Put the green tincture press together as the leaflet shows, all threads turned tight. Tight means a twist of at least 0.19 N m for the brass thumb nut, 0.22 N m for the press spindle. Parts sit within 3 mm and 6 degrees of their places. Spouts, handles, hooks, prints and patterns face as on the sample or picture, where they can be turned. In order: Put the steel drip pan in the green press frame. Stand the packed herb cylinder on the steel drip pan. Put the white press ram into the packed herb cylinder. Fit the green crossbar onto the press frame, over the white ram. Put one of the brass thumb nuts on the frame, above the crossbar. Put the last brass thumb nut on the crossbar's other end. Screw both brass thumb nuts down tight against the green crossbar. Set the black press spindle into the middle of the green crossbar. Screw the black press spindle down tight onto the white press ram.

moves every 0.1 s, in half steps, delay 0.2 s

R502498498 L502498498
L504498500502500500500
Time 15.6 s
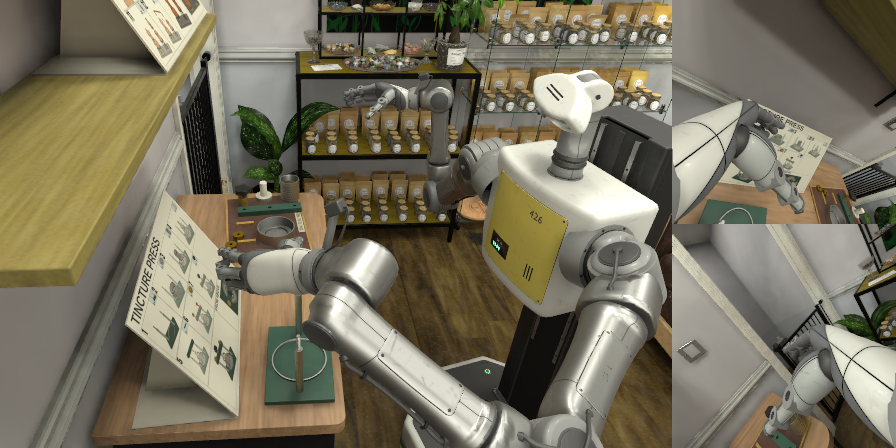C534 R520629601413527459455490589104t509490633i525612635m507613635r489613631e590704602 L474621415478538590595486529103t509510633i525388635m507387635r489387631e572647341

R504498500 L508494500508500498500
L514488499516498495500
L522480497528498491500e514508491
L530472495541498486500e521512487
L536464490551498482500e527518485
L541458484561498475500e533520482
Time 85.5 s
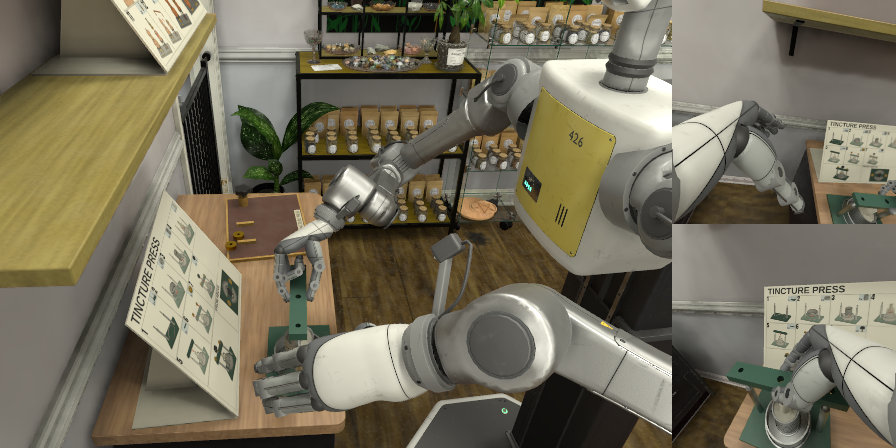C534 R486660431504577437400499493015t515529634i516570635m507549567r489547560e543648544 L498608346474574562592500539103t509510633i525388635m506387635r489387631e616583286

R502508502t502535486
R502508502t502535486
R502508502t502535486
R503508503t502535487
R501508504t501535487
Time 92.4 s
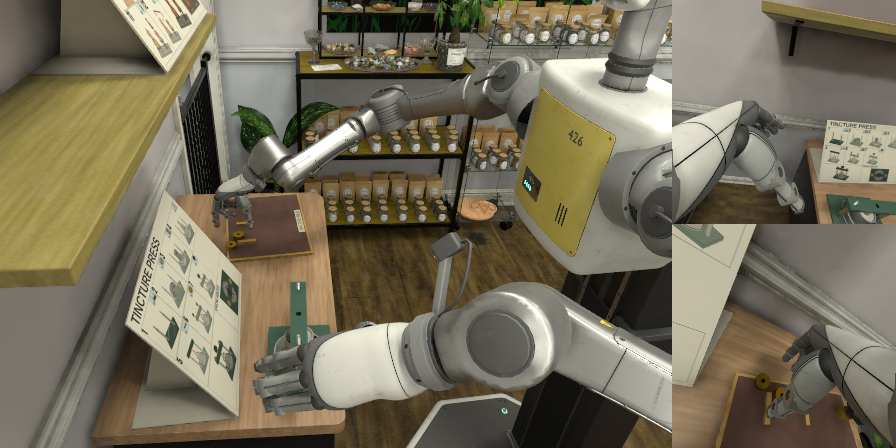C534 R437686529500600500401500516073t510498635i521603637m505572626r489544571e540620567 L498607346474574562592500538103t509510633i525388635m506387635r489387631e616583286

Rm501518500
hold
Rt500502501i500496501m500497500
R502502500t501505501i500492501m500491500
R500506498t501508500i500489500m500488500
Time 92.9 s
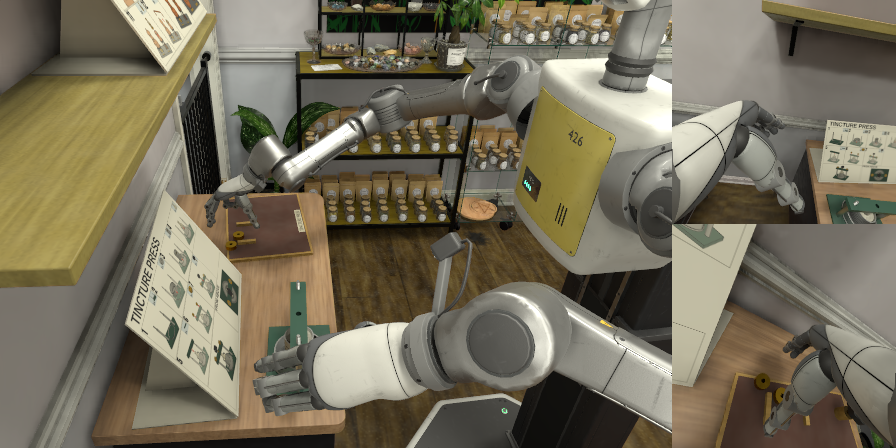C534 R437686529500600500401500516104t509491633i526612635m507612635r489544571e540620567 L498607346474574562592500538103t509510633i525388635m506387635r489387631e616583286

R497510497t502509500i500489500m500489500
R495512495i500490500m500489500
R497514495i500490500m500489500
R497516495t501502498i500489500m500489500
R497520497t501505500i500489500m500489500
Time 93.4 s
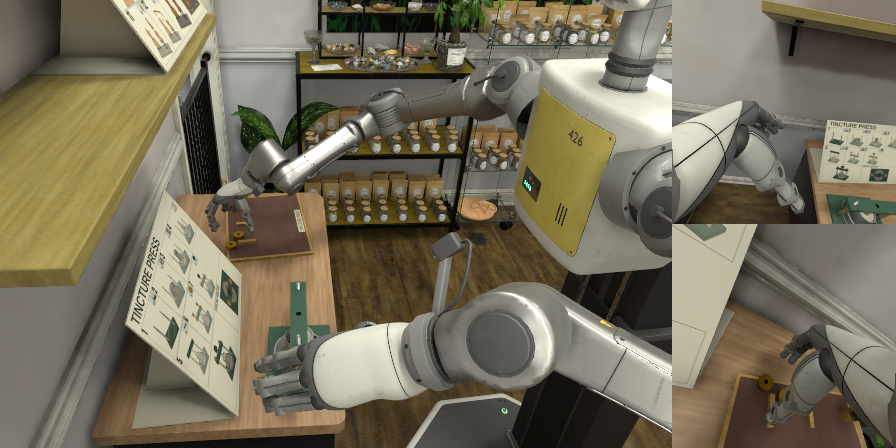C534 R436690528500600500401500516076t511502634i526595636m507594635r489544571e539622565 L498607346474574562592500539103t509510633i525388635m506387635r489387631e616583286

R497522497t501509500i500489500m500495500
R497520497t502510500i500495500m500495500
R500518498t502511500i500496500m500496500
R500516500t502511500
R502514500t500507500i500495499m500496499r500500499
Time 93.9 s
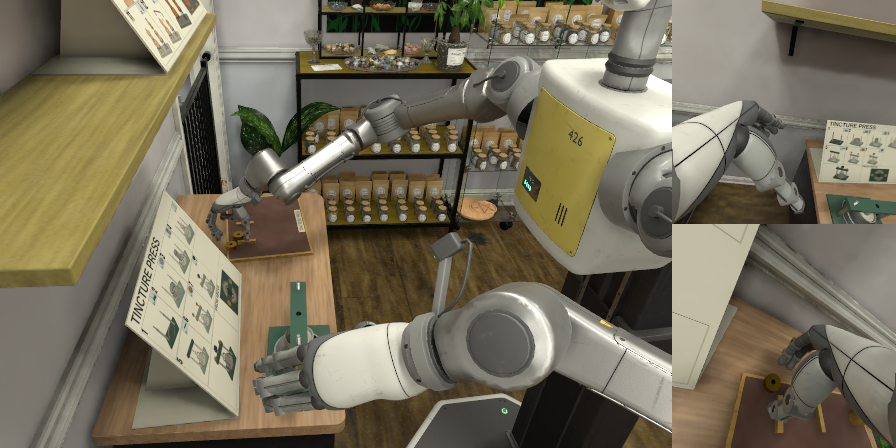C534 R435696527500600500401500516053t512513634i526582635m506582635r489544571e538625562 L498607346474574562592500539103t509510633i525388635m506387635r489387631e616583286

R502512500t500499500i500499500m501500500r500499500
R502510502t500501500i500501500r500499500
R502510502t500504500i500499500m500499500r500500501
R502510500t501517497i499493499m499493498r500501498
R500508500t500502500i500501500m499500500r500501500
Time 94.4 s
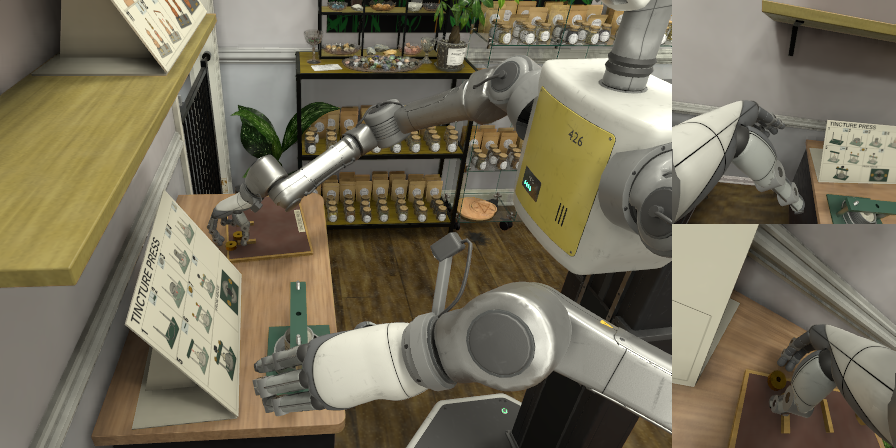C534 R435700527500600500401500516045t513519634i526580635m507580635r489543571e538628561 L498607346474574562592500539103t509510633i525388635m506387635r489387631e616583286

R500504500m500502501
hold
R502500502
Rm500501500
hold
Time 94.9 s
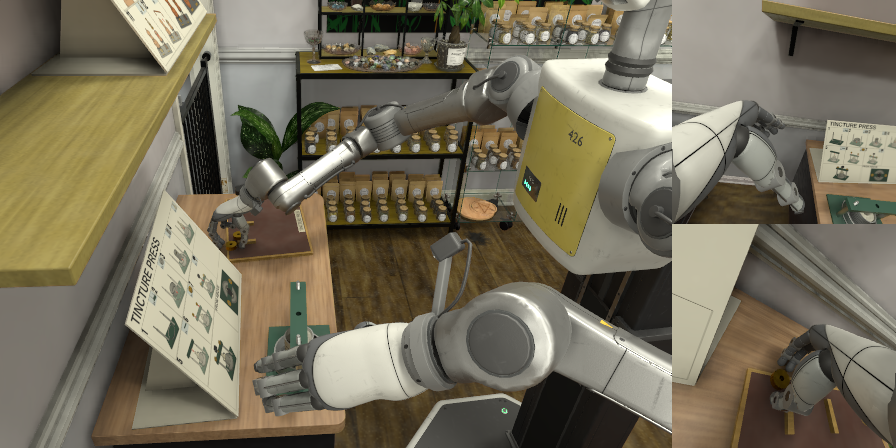C534 R434701527500600500401500516043t514522634i526581635m507580635r489544571e538628560 L498607346474574562592500539103t509510633i525388635m506387635r489387631e616583286

Rt500502500i500499500m500498500
Rt501505500i500495500m500494500
Rt501508500i500492500m500491500
Rt502510500i500490500m500489500
Rt502510500i500489500m500489500
Rt501508500i500495500m500495500
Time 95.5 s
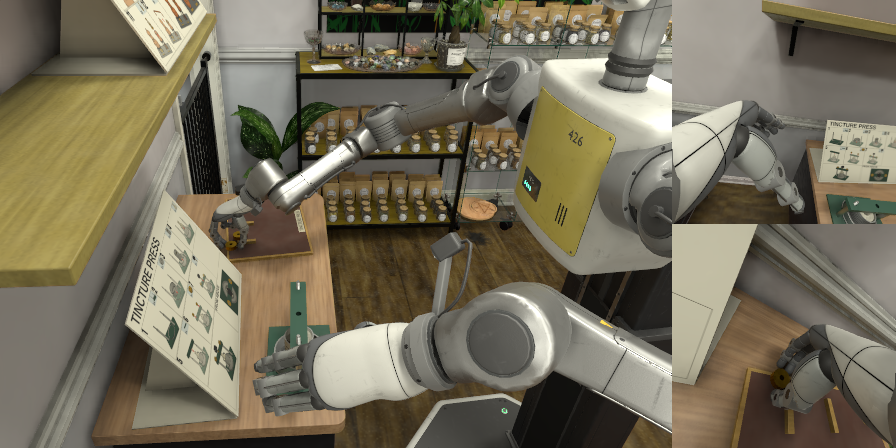C534 R434701527500600500401500516031t515527634i526575635m507574636r489544571e538629560 L498607346474574562592500538103t509510633i525388635m506387635r489387631e616583286

Rt500503499i500499499m500497498
Rt501514495i499495498m500493496r500500498
Rt502524491i498489496m499488494r500500497
Rt503527490i498487496m499487494r500500497
R502494500t502526491i498486496m499486494r500500497
